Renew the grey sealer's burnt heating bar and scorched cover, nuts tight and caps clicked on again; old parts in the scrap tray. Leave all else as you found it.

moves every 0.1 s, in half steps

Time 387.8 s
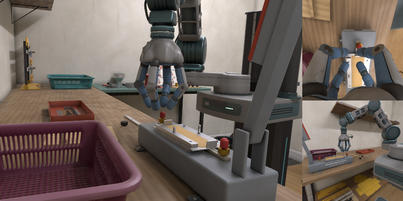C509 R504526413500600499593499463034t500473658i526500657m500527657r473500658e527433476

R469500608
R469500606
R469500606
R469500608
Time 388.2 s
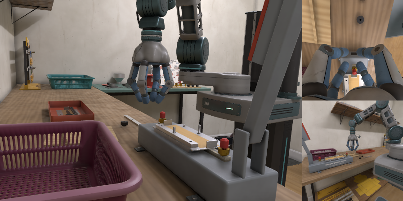C509 R497526436500600499593499463034t500473658i526500657m500527657r473500658e528428493

R469500608
R469500606502500500500
R469500606
R469500606
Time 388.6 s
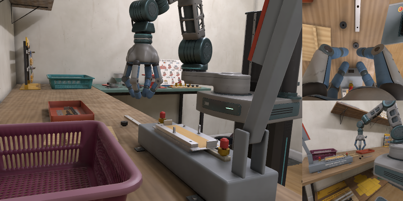C509 R491527460500600499593499464034t500473658i526500657m500527657r473500658e532425507

R469502606
R470516602
R474536595e498508532
R480564572e483516515
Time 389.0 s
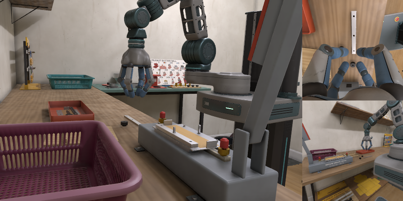C509 R485529479500600499593499464034t500473658i526500657m500527657r473500658e533425517

R487580546e466520496
R492574521e466520487
R497552507
R502526502
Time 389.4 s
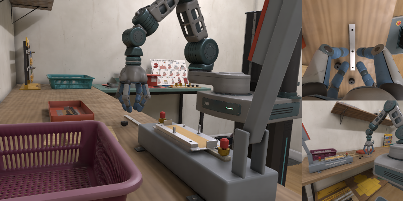C509 R482545488501600500593499464034t500473658i527500657m500527657r473500658e526430515

hold
R500500498
hold
R500502500
R500514500500498500500
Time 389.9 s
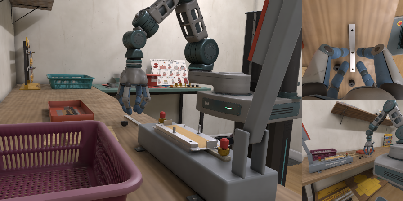C509 R483546488500600500593500464034t500473658i527500657m500527657r473500658e526430515

R500526500
R498526500500498500500
R500520500
R500518500
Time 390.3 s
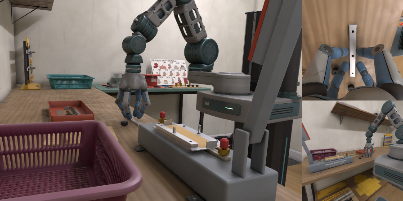C509 R482552488500600500594500465034t500473658i527500657m500527657r473500658e523432513

R500516500
R500510500
hold
hold
